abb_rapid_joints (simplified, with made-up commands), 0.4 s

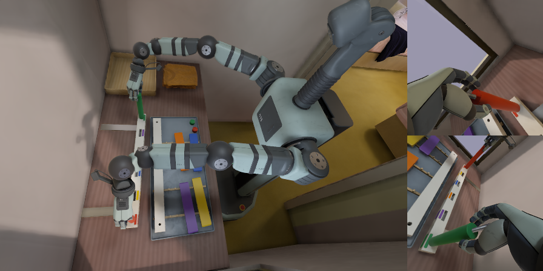R joints 103 23 13 35 -39 -59 -52, 652 -253 1003, 1 0 -100, 39 92 0, 38, tips 12 14 105, 20 64 105, 5 65 105, -9 34 56. L joints 95 -12 -29 23 30 -76 68, 668 275 1004, 0 0 -100, -1 -100 0, 38, tips 13 -14 104, 20 -65 105, 5 -65 105, -8 -33 55. Torso joints 781. Base. Camera 546 391 1727, -22 -49 -84, -98 11 19
T_ROB_R: MoveAbsJ [102.9,22.7,13.2,35.3,-38.9,-58.5,-52.4], v10, fine, tool0;
T_ROB_R: g_MoveTo 37.6;
T_ROB_R: Set_thumb [12.4,14.4,104.5];
T_ROB_R: Set_index [19.7,64.3,105.3];
T_ROB_R: Set_middle [4.9,64.7,105.4];
T_ROB_R: Set_ring [-8.7,33.8,55.6];
T_ROB_L: MoveAbsJ [95.2,-12.1,-28.6,23.2,30.4,-75.8,68.1], v10, fine, tool0;
T_ROB_L: g_MoveTo 38.2;
T_ROB_L: Set_thumb [13.0,-13.8,104.1];
T_ROB_L: Set_index [19.9,-64.6,105.1];
T_ROB_L: Set_middle [5.4,-64.6,105.3];
T_ROB_L: Set_ring [-8.2,-33.4,54.9];
Set_torso [780.9];
Set_base [0.0,0.0,0.0];

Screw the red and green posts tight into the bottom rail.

T_ROB_R: MoveAbsJ [98.8,23.1,19.5,28.5,-37.3,-65.8,-55.9], v80, fine, tool0;
T_ROB_R: g_MoveTo 37.2;
T_ROB_R: Set_thumb [12.4,14.2,104.5];
T_ROB_R: Set_index [19.8,64.5,105.4];
T_ROB_R: Set_middle [4.9,64.6,105.4];
T_ROB_R: Set_ring [-8.7,33.3,55.1];
T_ROB_L: MoveAbsJ [94.9,-11.9,-29.3,22.4,29.4,-76.6,68.8], v10, fine, tool0;
T_ROB_L: g_MoveTo 38.5;
T_ROB_L: Set_thumb [13.0,-14.1,104.1];
T_ROB_L: Set_index [20.0,-64.6,105.1];
T_ROB_L: Set_middle [5.3,-65.0,104.9];
T_ROB_L: Set_ring [-8.2,-33.8,54.5];
